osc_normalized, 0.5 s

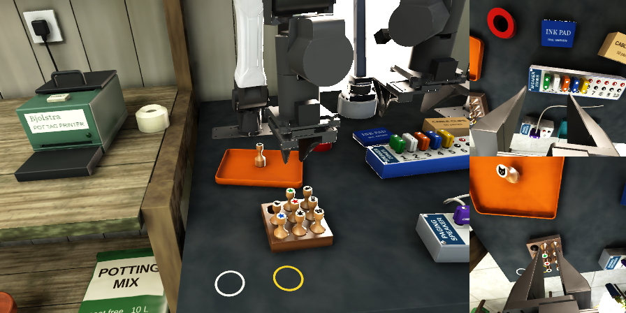R 356 -252 93, 11 3 -99, -6 100 2, 24. L 268 -28 121, -2 2 -100, 1 100 2, 75. Camera 808 -351 369, -86 1 -51, 5 100 -7

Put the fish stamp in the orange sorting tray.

[0.245, 0.099, -0.073, 0.006, -0.002, -0.008, 0.37, 0.000, 0.000, 0.000, 0.000, 0.000, 0.000, -1.00]
